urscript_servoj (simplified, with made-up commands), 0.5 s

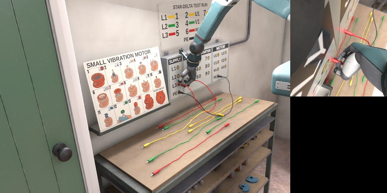R joints -2 48 97 18 110, 662 51 1070, 41 58 -70, -5 -75 -65, 0, tips 16 37 106, 18 56 109, 7 45 63. Torso joints 870. Camera -183 1025 1472, 72 -61 -33, -66 -74 -9
servoj([-0.0406, 0.8331, 1.6932, 0.3149, 1.9139])
rq_move(255)
set_thumb([0.016, 0.037, 0.106])
set_index([0.018, 0.056, 0.109])
set_middle([0.007, 0.045, 0.063])
set_torso([0.870])

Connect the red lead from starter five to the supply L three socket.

servoj([-0.0414, 0.8227, 1.7074, 0.3026, 1.9114])
rq_move(236)
set_thumb([0.016, 0.031, 0.106])
set_index([0.017, 0.062, 0.108])
